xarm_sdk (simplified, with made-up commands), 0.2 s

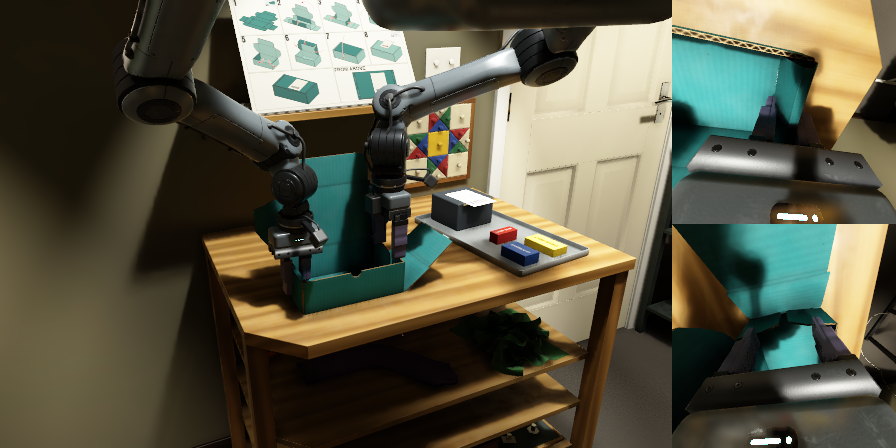R 411 -84 880, 0 -1 -100, -100 2 0, 74. L 415 122 831, 0 5 -100, 2 100 5, 24. Base. Camera -427 384 1308, 86 -36 -37, -40 -92 -3
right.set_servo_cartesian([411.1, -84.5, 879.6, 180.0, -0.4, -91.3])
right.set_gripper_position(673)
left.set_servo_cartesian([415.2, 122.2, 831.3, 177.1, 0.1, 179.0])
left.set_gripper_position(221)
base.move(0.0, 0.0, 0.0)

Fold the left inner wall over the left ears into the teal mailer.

right.set_servo_cartesian([410.0, -84.0, 874.3, 180.0, -0.4, -91.3])
left.set_servo_cartesian([413.6, 123.6, 828.3, 176.0, -0.1, 179.1])
left.set_gripper_position(91)
base.move(0.0, 0.2, 0.0)
